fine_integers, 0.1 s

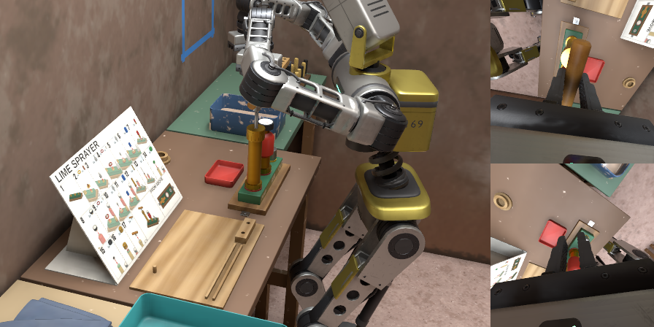R 333 -335 292, 0 0 -100, -91 -42 0, 18. L 318 -50 323, 0 0 -100, 94 -34 0, 23. Base. Camera 444 1630 1021, -5 -88 -47, -100 4 4
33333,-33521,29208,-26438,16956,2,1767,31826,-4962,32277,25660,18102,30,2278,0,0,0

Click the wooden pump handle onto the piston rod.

33329,-33518,29210,-26441,16955,0,1766,31740,-5012,31177,25672,18094,27,1158,-9,-1,-2
